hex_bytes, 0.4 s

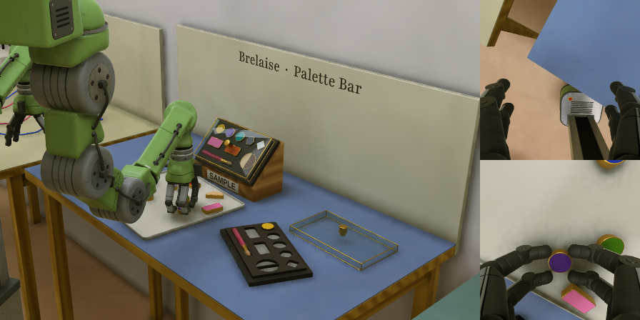R -140 763 1491, 0 100 0, 23 0 97, 18, tips 19 -17 130, 18 17 131, -18 17 131, -18 -17 131. L -580 665 1716, 0 100 0, 96 0 -27, 126, tips 18 74 147, 18 -74 147, -18 -74 147, -18 74 147. Base. Camera 772, 0 38 92, 100 -1 0

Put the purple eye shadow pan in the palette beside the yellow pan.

7FE801804800800800F5980081F8008007BB8018007BC800800844800800800800800800800000800800800800800800800800800800800800800800800
